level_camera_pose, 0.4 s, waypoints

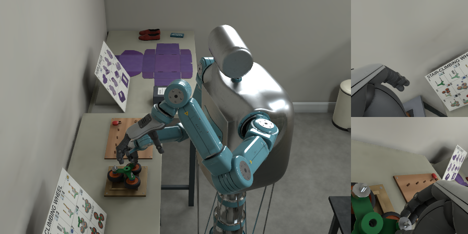R -185 1356 1584, -1 100 0, -49 0 87, 19, tips 16 29 124, 24 63 125, 7 63 125. L -95 845 1016, 0 100 0, 96 0 29, 96, tips 15 12 123, 21 -106 124, 4 -106 125. Base. Camera 1437, 0 58 82, 100 0 0
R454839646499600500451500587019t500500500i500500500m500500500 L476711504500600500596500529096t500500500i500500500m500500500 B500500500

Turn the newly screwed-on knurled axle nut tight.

R454839646500600501443500582019t500499500i500501500m500501500
